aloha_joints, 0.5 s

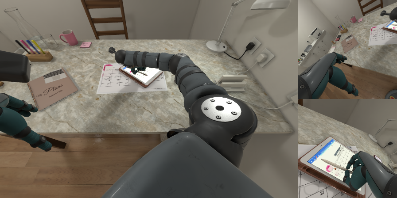R joints 67 46 -75 75 36 -96 114, 526 -378 37, 9 -6 -99, 8 -99 6, 0, tips 17 36 106, 19 55 108, 6 45 63, -10 43 56, -22 41 51. L joints 120 39 -80 133 90 -98 93, 342 70 283, 0 0 -100, -100 0 0, 96, tips 15 12 123, 21 -106 124, 4 -106 125, -13 -107 122, -28 -104 102. Torso joints 642. Camera 104 -51 520, 39 -39 -84, -71 -70 0
[2.093, 0.678, -1.388, 2.315, 1.570, -1.714, 1.629, 1.00, 0.015, 0.012, 0.123, 0.021, -0.106, 0.124, 0.004, -0.106, 0.125, -0.013, -0.107, 0.122, -0.028, -0.104, 0.102, 1.167, 0.795, -1.312, 1.301, 0.627, -1.679, 1.997, 0.00, 0.017, 0.036, 0.106, 0.019, 0.055, 0.108, 0.006, 0.045, 0.063, -0.010, 0.043, 0.056, -0.022, 0.041, 0.051, 0.642]

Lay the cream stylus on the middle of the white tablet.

[2.095, 0.678, -1.386, 2.313, 1.573, -1.715, 1.627, 1.00, 0.015, 0.012, 0.123, 0.021, -0.106, 0.124, 0.004, -0.106, 0.125, -0.013, -0.107, 0.122, -0.028, -0.104, 0.102, 1.168, 0.793, -1.355, 1.107, 0.639, -1.499, 1.917, 0.00, 0.018, 0.042, 0.103, 0.020, 0.049, 0.105, 0.006, 0.045, 0.063, -0.010, 0.042, 0.057, -0.021, 0.041, 0.052, 0.641]
